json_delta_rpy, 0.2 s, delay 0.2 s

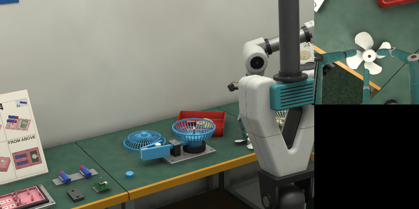R 450 -179 853, 12 -4 -99, 26 -96 7, 52, tips 0 -32 200, 28 16 200, -28 16 200. Camera -1064 832 1624, 87 -36 -34, -40 -91 -4

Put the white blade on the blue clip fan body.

{"arm": {"position": {"x": -0.2, "y": -0.1, "z": -5.1}}}
